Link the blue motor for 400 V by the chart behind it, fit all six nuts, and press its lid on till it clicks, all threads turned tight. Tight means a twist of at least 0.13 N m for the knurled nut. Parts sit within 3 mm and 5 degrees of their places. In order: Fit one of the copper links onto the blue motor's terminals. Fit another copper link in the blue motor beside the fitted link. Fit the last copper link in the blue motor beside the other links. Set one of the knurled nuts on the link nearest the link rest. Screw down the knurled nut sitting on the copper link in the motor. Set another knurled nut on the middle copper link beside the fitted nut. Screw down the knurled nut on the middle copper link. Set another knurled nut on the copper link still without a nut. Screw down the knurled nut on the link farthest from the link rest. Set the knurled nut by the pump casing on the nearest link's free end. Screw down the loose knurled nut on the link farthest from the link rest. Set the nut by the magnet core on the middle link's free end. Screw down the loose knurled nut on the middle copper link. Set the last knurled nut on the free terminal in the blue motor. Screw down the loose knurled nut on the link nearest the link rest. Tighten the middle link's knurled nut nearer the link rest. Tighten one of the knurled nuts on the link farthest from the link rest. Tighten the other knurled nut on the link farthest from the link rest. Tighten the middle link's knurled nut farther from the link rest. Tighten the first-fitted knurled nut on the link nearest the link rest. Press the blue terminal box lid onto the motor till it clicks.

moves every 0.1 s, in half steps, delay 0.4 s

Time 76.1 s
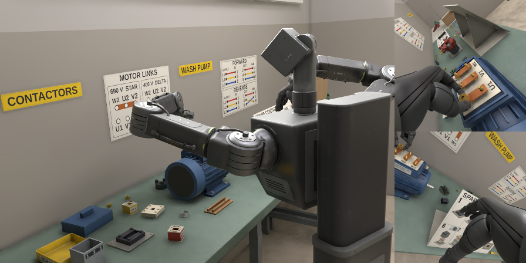C514 R588577621500600500446500584081t513490603i518589604m503590605r489590602l476588586e674552595 L494602620499600499425499434005t514473604i513448605m505463554r492466549l482466544e466561532

hold
hold
hold
Lt500494498i501506498
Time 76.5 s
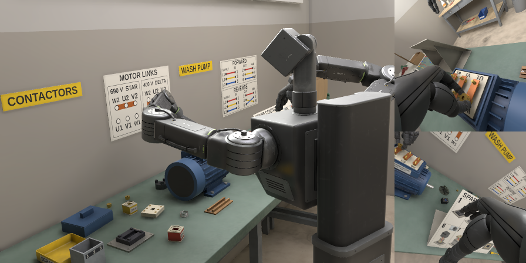C514 R588577622500600500446500584081t513490603i518589604m503590605r489590602l476588586e674552595 L494602620501600500407501463005t514473604i513448605m505462553r492465548l482465543e471565540

L500498498500494500500t501500500i500499500
L500498498500456500500t500501500e479482467
L499498496500412502500t500501500i500498500
L499498494500378500500t500501500i500498500
L501498494502364500500t500502500i500497500
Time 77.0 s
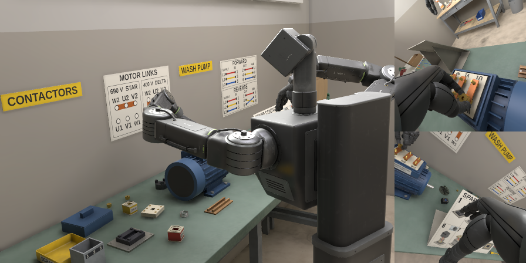C514 R588577621500600500446500584081t513490603i518589604m503590605r489590602l476588586e674552595 L495602620500600500407500463007t514474605i513448605m505462553r491465547l482465543e472565541

L501498496504360497500t500503500e507398450
L504498497504360497500m500500501r500500501l500500501
L503498495504360497500m500501505r501502503l500501503e559386503
L501498496502358498500i500499500m500502506r500501505l501502504
